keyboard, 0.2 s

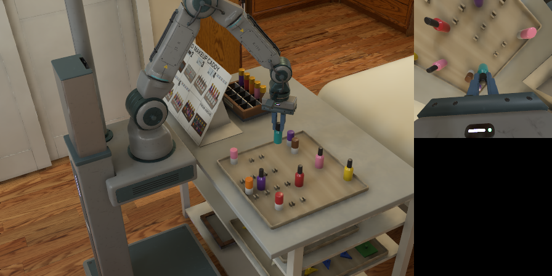R 195 1024 1460, 0 100 0, -93 0 38, 15. Camera 1161, -3 59 81, 100 5 0

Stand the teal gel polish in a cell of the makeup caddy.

> a13 r16 w38 x15
